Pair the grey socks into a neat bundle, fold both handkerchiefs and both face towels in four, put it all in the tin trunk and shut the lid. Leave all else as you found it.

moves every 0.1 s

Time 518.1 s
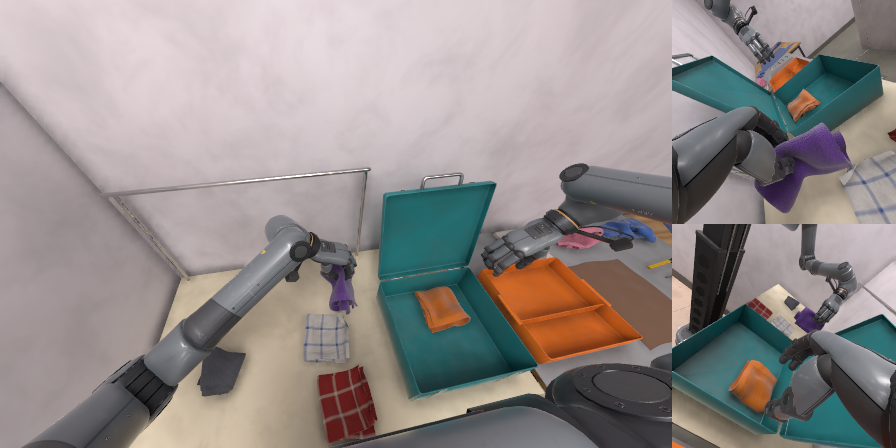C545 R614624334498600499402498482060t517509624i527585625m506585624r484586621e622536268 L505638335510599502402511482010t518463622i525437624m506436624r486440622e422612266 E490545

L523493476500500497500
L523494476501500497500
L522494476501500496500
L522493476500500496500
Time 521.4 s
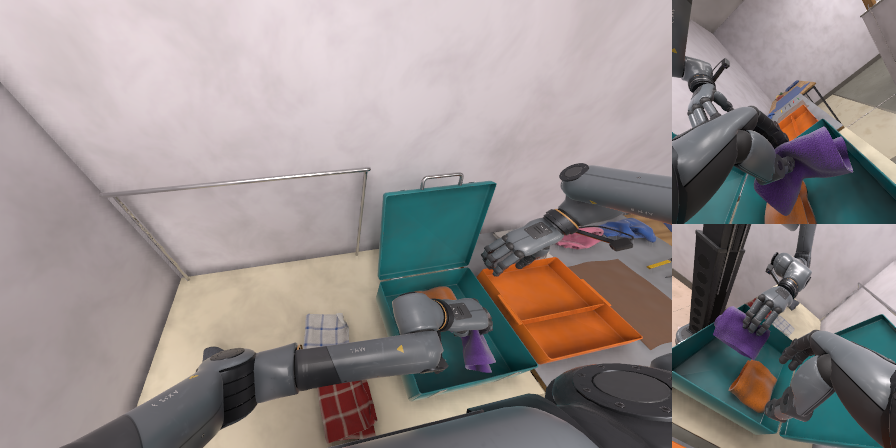C545 R613624334498600499402498482060t517509624i527585625m506585624r484586621e622536267 L584645302541591508411542484009t518462622i525438625m506437625r486442621e457613270 E490545

Le496492512
Le493483524
Le493478528
L500500500e495477527
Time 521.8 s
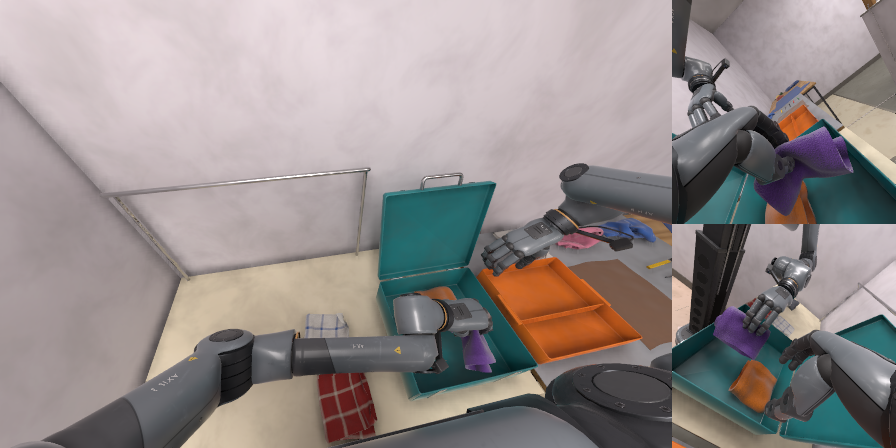C545 R613624335498600499402498482060t517509624i527585625m506585624r484586621e622536268 L584645302541591508411542484009t518462622i525438625m506437625r486442621e455607278 E490545

Le497476524
L501499499e499477521
Le501478518
Le502479516
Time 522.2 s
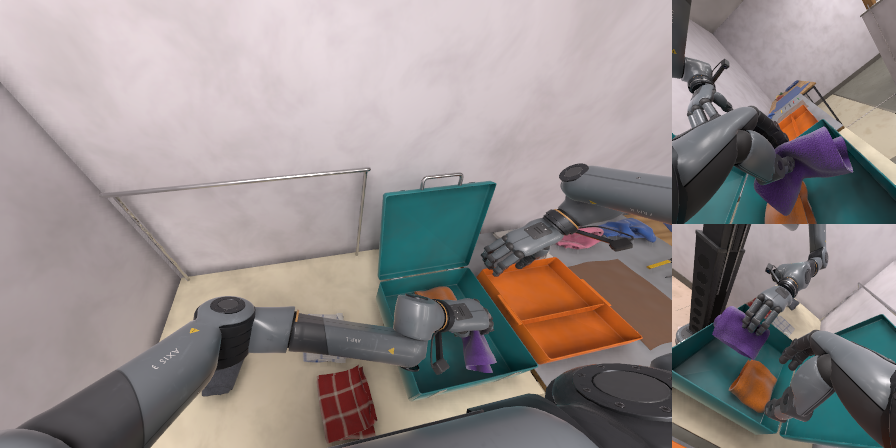C545 R613624334498600499402498482060t517509624i527585625m506585624r484586621e622536268 L584645302541591508411542484009t518462622i525438625m506437625r486442621e454597287 E490545

Le502480514
L499500500499500499500e502485510
hold
hold
